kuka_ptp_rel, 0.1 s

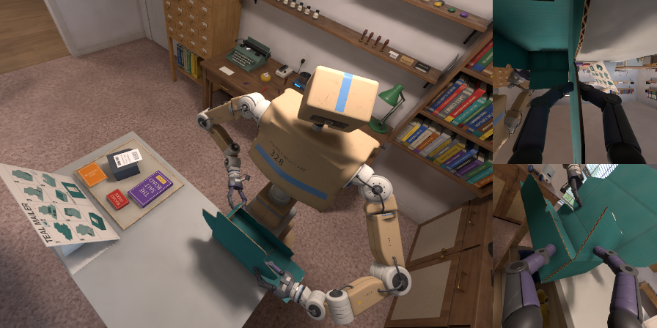R joints 15 51 -100 120 44 4 69, 261 -86 985, 64 76 -12, 62 -41 67, 60, tips 0 -39 146, 0 37 147. L joints 46 49 -60 87 -42 32 -51, 412 140 1020, 11 -93 -35, 99 12 -3, 0, tips 0 6 144, 0 -7 145. Torso joints 612. Base. Camera 677 128 1932, -53 -30 -79, -64 75 15

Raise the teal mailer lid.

R: PTP_REL {A1 0.60, A2 0.38, A3 -0.01, A4 1.29, A5 -0.92, A6 -2.04, A7 -0.25}
R: GRIP(58.5)
R: SET_thumb({thumb_x 0.0, thumb_y -2.0, thumb_z 0.1})
R: SET_index({index_x 0.0, index_y 2.5, index_z 0.1})
L: PTP_REL {A1 -0.23, A2 0.37, A3 0.03, A4 0.99, A5 0.33, A6 -0.66, A7 -0.53}
